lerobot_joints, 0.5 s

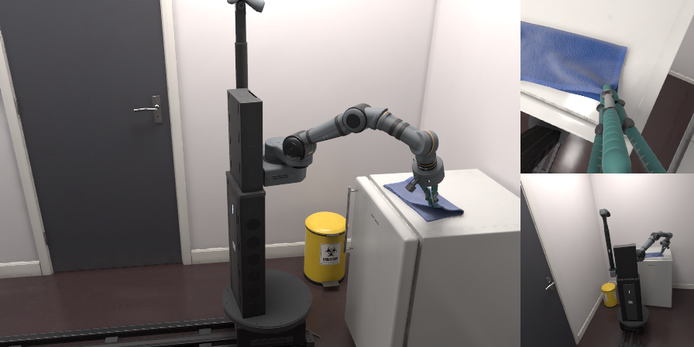R joints 81 -26 50 58 6 82 -145, 484 -481 913, 42 21 -88, 79 -57 24, 7. Torso joints 683. Base. Camera -541 -1755 1678, 26 88 -39, 96 -28 -1
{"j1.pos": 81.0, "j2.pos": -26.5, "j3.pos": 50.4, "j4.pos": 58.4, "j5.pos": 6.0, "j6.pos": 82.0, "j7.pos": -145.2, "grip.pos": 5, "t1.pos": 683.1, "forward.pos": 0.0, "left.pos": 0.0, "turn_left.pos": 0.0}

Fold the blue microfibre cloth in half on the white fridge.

{"j1.pos": 82.2, "j2.pos": -26.2, "j3.pos": 52.0, "j4.pos": 58.9, "j5.pos": 6.5, "j6.pos": 81.5, "j7.pos": -148.8, "grip.pos": 4, "t1.pos": 683.1, "forward.pos": 0.0, "left.pos": 0.0, "turn_left.pos": 0.0}
